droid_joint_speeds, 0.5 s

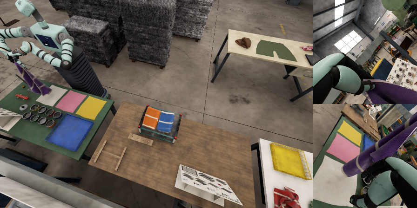R joints 44 82 -48 132 102 -58 11, 349 -198 1141, 0 0 -100, 45 89 0, 40, tips 13 13 104, 17 66 105, 3 66 105. L joints 62 39 -32 126 66 -83 66, 449 -5 1350, 43 -38 -82, -62 54 -57, 0, tips 15 -31 105, 19 -41 105, 7 -42 106. Torso joints 426. Base. Camera 974 1432 2125, -51 -13 -85, -28 96 2

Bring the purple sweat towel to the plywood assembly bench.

[-0.01, 0.00, 0.00, -0.01, 0.01, 0.01, -0.03, 0.50, 0.000, 0.000, 0.000, 0.000, 0.000, 0.000, 0.000, 0.000, 0.000, 0.01, -0.01, -0.01, -0.01, -0.01, 0.00, 0.00, 1.00, 0.000, 0.000, 0.000, 0.000, 0.000, 0.000, 0.000, 0.000, 0.000, 0.000, -0.102, 0.165, -0.004]
